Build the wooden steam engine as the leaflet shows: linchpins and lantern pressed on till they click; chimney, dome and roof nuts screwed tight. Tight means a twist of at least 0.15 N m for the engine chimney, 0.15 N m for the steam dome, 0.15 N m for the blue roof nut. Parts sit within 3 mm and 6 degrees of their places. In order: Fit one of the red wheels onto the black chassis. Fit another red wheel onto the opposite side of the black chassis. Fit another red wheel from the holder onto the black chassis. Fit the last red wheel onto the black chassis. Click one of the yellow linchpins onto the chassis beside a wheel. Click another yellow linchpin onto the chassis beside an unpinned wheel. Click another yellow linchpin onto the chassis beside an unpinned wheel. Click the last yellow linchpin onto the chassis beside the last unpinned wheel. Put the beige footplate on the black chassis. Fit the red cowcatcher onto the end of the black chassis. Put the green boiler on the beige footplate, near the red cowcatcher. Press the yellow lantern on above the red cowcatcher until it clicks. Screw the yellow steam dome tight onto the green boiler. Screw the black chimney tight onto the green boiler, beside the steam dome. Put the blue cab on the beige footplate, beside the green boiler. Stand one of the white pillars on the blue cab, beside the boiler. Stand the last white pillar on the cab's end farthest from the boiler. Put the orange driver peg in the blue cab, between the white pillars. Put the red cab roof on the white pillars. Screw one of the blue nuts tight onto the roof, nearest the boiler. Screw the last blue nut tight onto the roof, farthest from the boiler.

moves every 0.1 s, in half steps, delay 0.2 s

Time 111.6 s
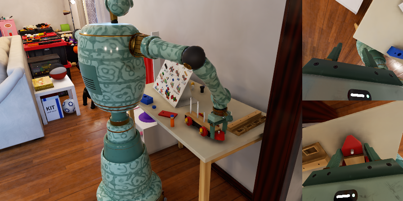C525 R573670497501600499412500452068e534560470 L427634689500600499570500428072e356562683

R489414552e473480483 L465404546
R488418573e491488495 L466410545
R496430591e519500511 L471428536
R503448603e541514525 L478452524
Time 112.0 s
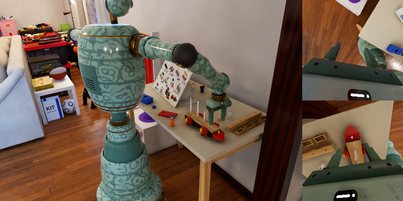C525 R571652504501600500412501452068e525556465 L419615698500600499570499429072e349559677

R512460608 L492476514
R514466604 L500494504500500500500
R509476581 L500500500
R506482555
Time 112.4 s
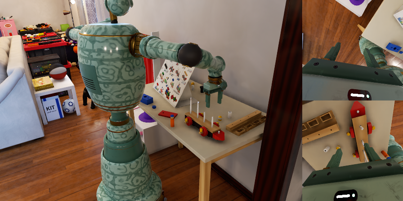C525 R572639525501600500412501452068e533557470 L415604704500600499570499429072e348558676

R504490528
hold
hold
hold
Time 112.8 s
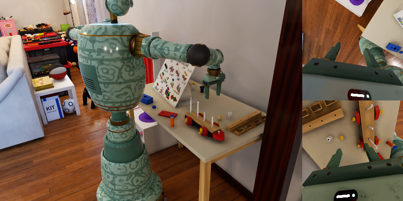C525 R573635538500600500412500452068e541560477 L415604704500600499570499428072e348558676

B500500498
B500501492
B499503483
B499504474
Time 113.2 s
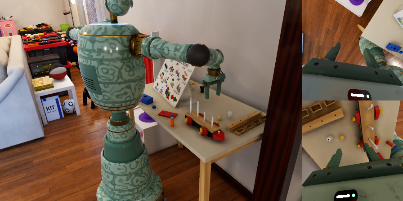C525 R573635538500600500412500453068e541560476 L416604705500600499570499428072e348558676

B499505465
B499507457
B499508449
B499509443
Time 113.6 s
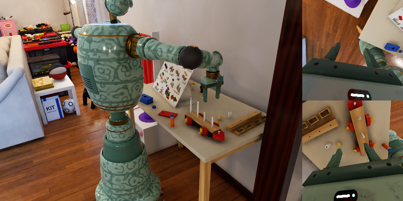C525 R568635526500600500408500461068e532560469 L426604707500600499563499422072e356558684

B498510437
B498511431
B498511427
B498511424
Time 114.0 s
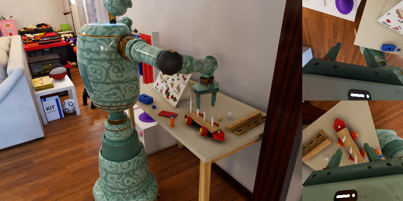C525 R555635505500600500402500478068e511560456 L449604709500600499547499412072e374558698

B498512421
B498513420
B499513420
B499512422
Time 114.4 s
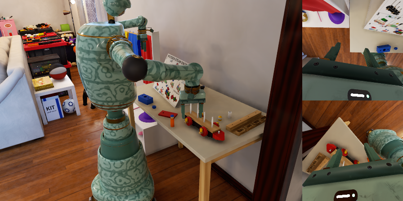C525 R533635482500600500400500502068e479560445 L478604704500600499525499403072e402558712

B498512423
B498511427
B498510430
B498510436
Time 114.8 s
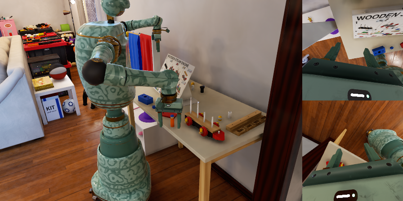C525 R506635464500600500403500526068e444560442 L506604694500600499501499400072e434558719

B499509441
B499508448
R500500500 B499507456
B499506464
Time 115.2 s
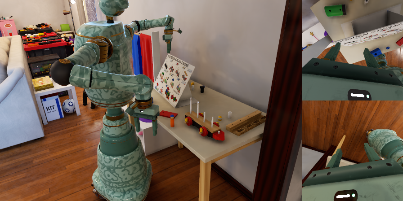C525 R482635455500600500410500544068e415560445 L526604680499600499482499402072e461558719

B499504472
B499503480
B500502490
hold
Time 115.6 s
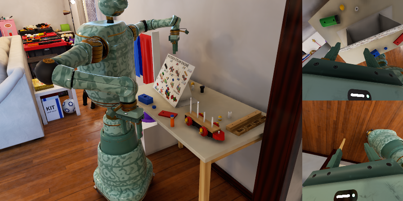C525 R468635452500600500415500553068e399560450 L535604672499600500472499404072e477558716

hold
hold
hold
L516502496503492510500
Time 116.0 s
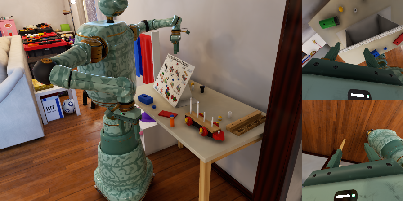C525 R467635452500600500416500554068e397560451 L536604671499600500471499404072e479558716

L534508492505482520500
L549518493504472528500
L552526498504462530500
L543538510502454524500
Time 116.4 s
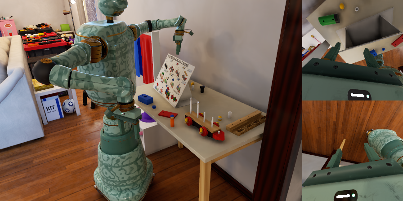C525 R467635452500600500416500554068e397560451 L541605670489599501480499402072e486558713

L533550521501448518500
L522562534500442512500
L515572542499436505500
L510576550498434501500
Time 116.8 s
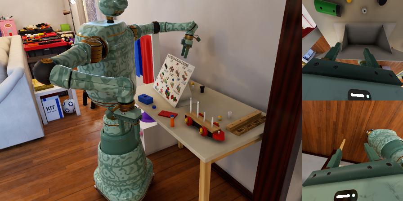C525 R467635452500600500416500554068e397560451 L550615672471596494517499401072e499561706

L506578554500436500500
L502578556500436500500
L502576559501436497500
L498572561501436497500
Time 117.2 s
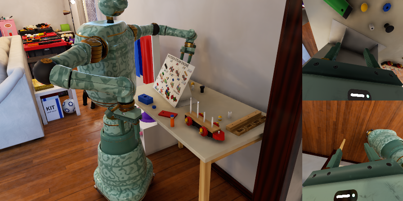C525 R467635452500600500416500554068e397560451 L552632683474595480562500421072e497564707

L496570565501434497500
L496566569499434498500
L494562570499434498500
L493554573499436498500
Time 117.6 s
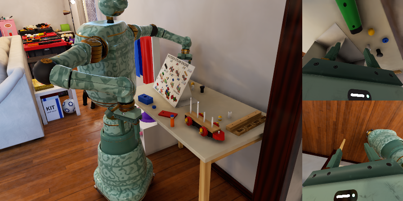C525 R467635452500600500416500554068e397560451 L552648696487595470592501460072e493566710

L494542570497440499500
L495528556497454499500
L496516537499470498500
L498506520502486499500
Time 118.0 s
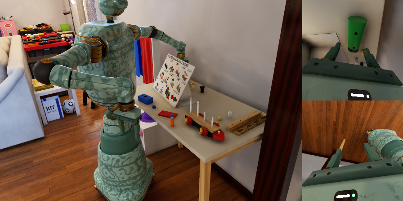C525 R467635452500600500416500554068e397560451 L550659711501594465600501506072e491569710

hold
L500500500500500500500
L500500500
hold
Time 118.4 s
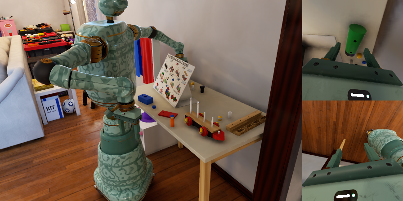C525 R467635452500600500416500554068e397560451 L550661715505594466599501516072e491570710

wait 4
L501498497
hold
hold
hold
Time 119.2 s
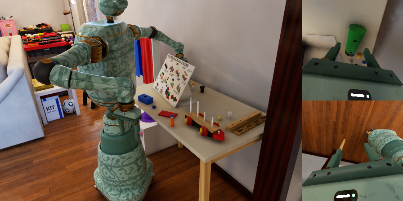C525 R467635452500600500416500554068e397560451 L550661714504594466599501515072e491570710

L503512494
L508524486500502500500
L506528487
L504526491
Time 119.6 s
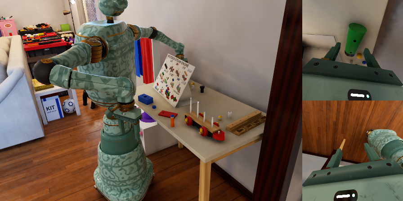C525 R467635452500600500416500554068e397560451 L551663713504594465599501515072e491571710

L500524493
L501522490
L501522490
L501524490
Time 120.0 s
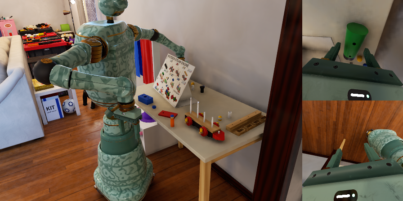C525 R467635452500600500416500554068e397560451 L551669711504594465599501515072e494574707

L500522493
L500520493
L500512496
hold
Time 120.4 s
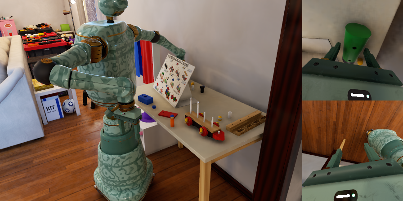C525 R467635452500600500416500554068e397560451 L552674709504594465599501515072e496578705

hold
L500498500502500499460
L500498500502500499460
L500500500500500500460
